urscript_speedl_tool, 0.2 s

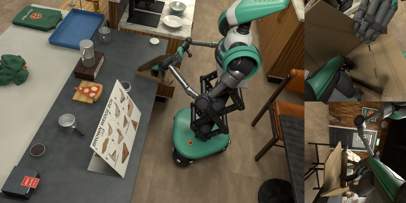R 244 1143 1311, -82 45 -36, 22 -33 -92, 40, tips 14 22 124, 21 77 126, 4 77 125, -13 77 122, -26 80 109. L 174 1192 1200, 6 99 -15, 39 -16 -91, 72, tips 13 -3 124, 17 -93 124, 4 -87 125, -12 -85 122, -28 -87 109. Base. Camera 2096, 8 77 63, 99 -10 0

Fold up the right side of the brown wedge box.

speedl(in_tool([0.009, -0.101, -0.030, -0.04, -0.03, 0.09]), a=5) # right
rq_move(179) # right
set_thumb([0.000, 0.000, 0.000]) # right
set_index([0.000, 0.000, 0.000]) # right
set_middle([0.000, 0.000, 0.000]) # right
set_ring([0.000, 0.000, 0.000]) # right
set_little([-0.005, -0.004, 0.005]) # right
speedl(in_tool([0.000, 0.000, 0.000, 0.00, 0.00, 0.00]), a=5) # left
rq_move(74) # left
set_thumb([0.000, 0.000, 0.000]) # left
set_index([0.000, 0.000, 0.000]) # left
set_middle([0.000, 0.000, 0.000]) # left
set_ring([0.000, 0.000, 0.000]) # left
set_little([0.000, 0.000, 0.000]) # left
set_base([0.000, 0.000, 0.00])
